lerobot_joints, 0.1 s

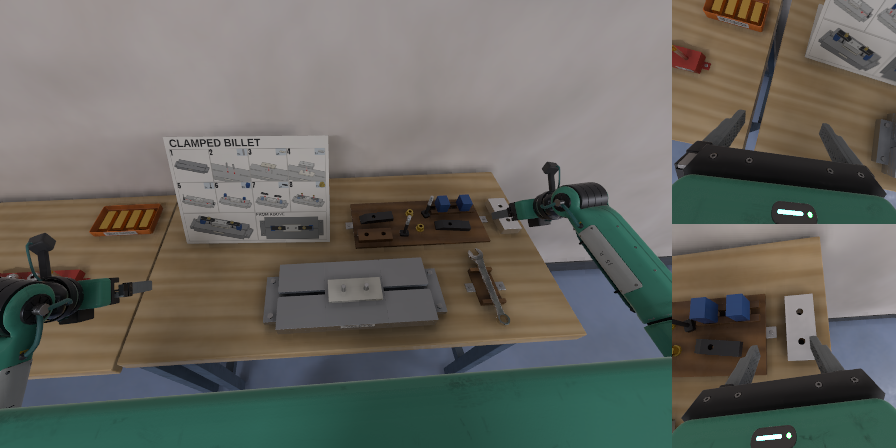R joints 10 53 -7 91 -126 62 0, 613 -537 926, 53 6 -84, 10 -99 0, 74. L joints -19 34 23 137 -143 91 13, 410 429 1004, 51 3 -86, 6 -100 0, 110. Torso joints 761. Base. Head -4 52. Camera 128 -6 1545, 61 -4 -79, -7 -100 0
{"right_j1.pos": 9.5, "right_j2.pos": 52.9, "right_j3.pos": -7.1, "right_j4.pos": 91.5, "right_j5.pos": -126.1, "right_j6.pos": 62.2, "right_j7.pos": -0.3, "right_grip.pos": 67, "left_j1.pos": -18.9, "left_j2.pos": 33.6, "left_j3.pos": 23.3, "left_j4.pos": 137.1, "left_j5.pos": -142.7, "left_j6.pos": 91.0, "left_j7.pos": 13.3, "left_grip.pos": 100, "t1.pos": 761.3, "forward.pos": 0.0, "left.pos": 0.0, "turn_left.pos": 0.0, "pan.pos": -3.9, "tilt.pos": 52.0}

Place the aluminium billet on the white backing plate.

{"right_j1.pos": 12.4, "right_j2.pos": 51.5, "right_j3.pos": -8.0, "right_j4.pos": 86.2, "right_j5.pos": -129.1, "right_j6.pos": 61.4, "right_j7.pos": 1.8, "right_grip.pos": 67, "left_j1.pos": -19.0, "left_j2.pos": 33.6, "left_j3.pos": 23.3, "left_j4.pos": 137.1, "left_j5.pos": -142.7, "left_j6.pos": 91.0, "left_j7.pos": 13.3, "left_grip.pos": 100, "t1.pos": 761.3, "forward.pos": 0.1, "left.pos": 0.1, "turn_left.pos": 0.0, "pan.pos": -3.8, "tilt.pos": 51.9}
